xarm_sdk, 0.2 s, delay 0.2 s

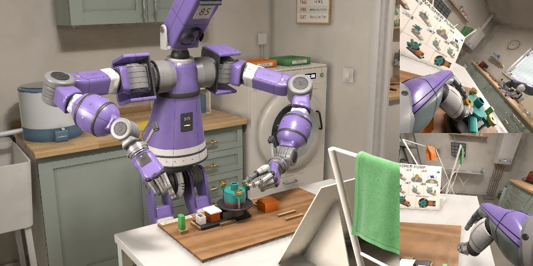R 476 -298 165, 13 45 -88, 96 -27 0, 20, tips 15 23 125, 15 71 126, 7 43 74, -10 41 65. L 437 2 116, -18 -94 -28, -98 19 0, 9, tips 16 -30 124, 15 -63 125, 7 -45 63, -10 -43 56. Base. Camera 1665 -889 665, -84 49 -24, 51 86 -3
right.set_servo_cartesian([476.5, -298.4, 164.7, 179.8, -28.1, 74.4])
right.set_gripper_position(174)
right.move_thumb(15.3, 22.5, 124.6)
right.move_index(15.2, 71.3, 125.6)
right.move_middle(6.7, 43.0, 73.6)
right.move_ring(-9.9, 40.6, 65.5)
left.set_servo_cartesian([437.2, 2.2, 116.3, -179.2, -73.9, -101.8])
left.set_gripper_position(79)
left.move_thumb(15.7, -30.3, 124.1)
left.move_index(15.2, -63.0, 125.1)
left.move_middle(6.9, -45.4, 62.8)
left.move_ring(-9.8, -42.7, 55.7)
base.move(0.0, 0.0, 0.0)

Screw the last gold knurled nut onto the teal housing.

right.set_servo_cartesian([476.7, -298.5, 164.6, 179.8, -28.1, 74.4])
right.set_gripper_position(170)
right.move_thumb(15.3, 23.1, 124.6)
right.move_index(15.2, 70.3, 125.7)
right.move_middle(6.6, 42.9, 73.3)
right.move_ring(-9.9, 40.6, 65.3)
left.set_servo_cartesian([438.7, 1.6, 116.2, -179.0, -74.0, -112.0])
left.set_gripper_position(0)
left.move_thumb(21.0, -72.2, 102.3)
left.move_index(24.1, -22.5, 101.5)
left.move_middle(6.9, -45.4, 62.7)
left.move_ring(-9.8, -42.8, 55.6)
